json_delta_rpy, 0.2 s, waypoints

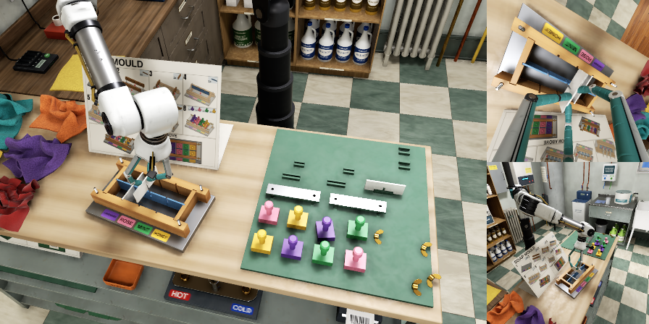R 226 -678 104, -30 -13 -95, -87 -38 33, 24, tips 0 3 196, 21 14 200, -21 14 200. Base. Camera 899 -878 914, -51 39 -76, 66 75 -6

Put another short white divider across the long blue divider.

{"arm": {"position": {"x": 0.6, "y": 0.0, "z": -2.6}, "rotation": {"roll": 0.4, "pitch": -0.6, "yaw": 0.5}, "thumb": {"thumb_x": 0.0, "thumb_y": 13.8, "thumb_z": -6.3}, "index": {"index_x": -3.8, "index_y": -12.6, "index_z": -2.3}, "middle": {"middle_x": 3.7, "middle_y": -12.7, "middle_z": -2.6}}, "base": {"forward": 0.2, "left": -0.1, "turn_left": 0.0}}
